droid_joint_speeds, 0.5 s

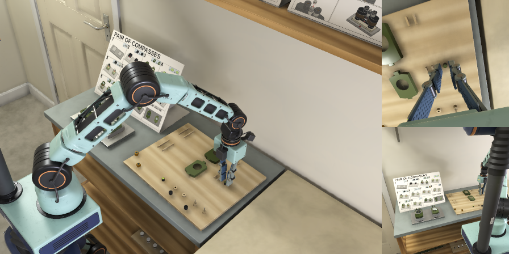R joints 31 42 9 89 -8 51 -20, 531 -236 46, 0 0 -100, 0 -100 0, 19. Torso joints 352. Base. Camera -271 -859 1147, 53 54 -65, 72 -69 2

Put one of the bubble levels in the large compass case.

[0.00, 0.03, 0.00, 0.00, 0.00, -0.03, 0.00, 0.95, 0.000, 0.000, 0.000, 0.000]
